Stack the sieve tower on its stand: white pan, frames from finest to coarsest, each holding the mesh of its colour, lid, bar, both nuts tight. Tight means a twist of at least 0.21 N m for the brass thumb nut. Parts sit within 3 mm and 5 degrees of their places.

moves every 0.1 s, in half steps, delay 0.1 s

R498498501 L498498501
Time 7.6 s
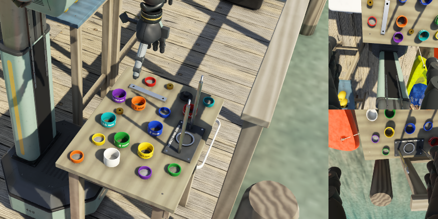C544 R511720527500600500537500593126t500425645i523574647m500574647r477574647e440639504 L519732617500600501463500407126t500576645i523426647m500426647r477426647e526641689

B500499495
B501496484
B501492468
B502489454
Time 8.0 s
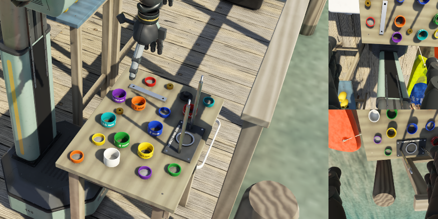C544 R507720524500600499540501592126t500425645i523574647m500574647r477574647e437639503 L518732614499600500460500408126t500576645i523426647m500426647r477426647e527641686

B502486442
B503484437
B502483433
B502483432
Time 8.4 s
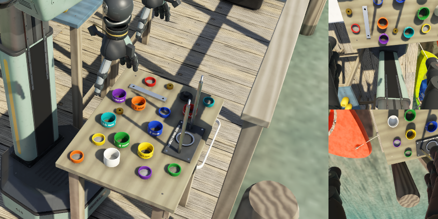C544 R485720502500600500556500583126t500425645i523574647m500574647r477574647e414639496 L512732588499600501444500417126t500576645i523426647m500426647r477426647e533641661

B502485436
B502487445
B501490457
B501493471
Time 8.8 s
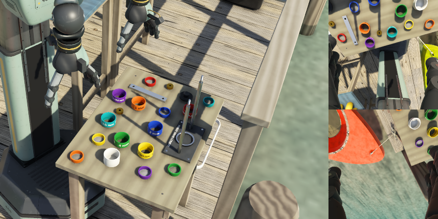C544 R458720485500600500570500571126t500425645i523574647m500574647r477574647e386639492 L500732565500600501430501429126t500576645i523426647m500426647r477426647e535641632

B501497487
hold
hold
L501500504
